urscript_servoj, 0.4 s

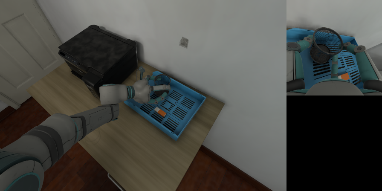R joints -26 55 20 67 -101 51 -131, 847 182 71, 79 -46 -40, -51 -86 -1, 66, tips 0 -78 181, 22 14 179, -21 14 179. Camera 461 -41 681, 40 39 -83, 62 -78 -7
servoj([-0.4581, 0.9574, 0.3436, 1.1662, -1.7553, 0.8876, -2.2916])
rq_move(163)
set_thumb([0.000, -0.078, 0.181])
set_index([0.022, 0.014, 0.179])
set_middle([-0.021, 0.014, 0.179])

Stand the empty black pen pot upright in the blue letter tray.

servoj([-0.4551, 0.9721, 0.3446, 1.1589, -1.7711, 0.8833, -2.3010])
rq_move(184)
set_thumb([0.000, -0.066, 0.182])
set_index([0.022, 0.008, 0.178])
set_middle([-0.021, 0.009, 0.178])
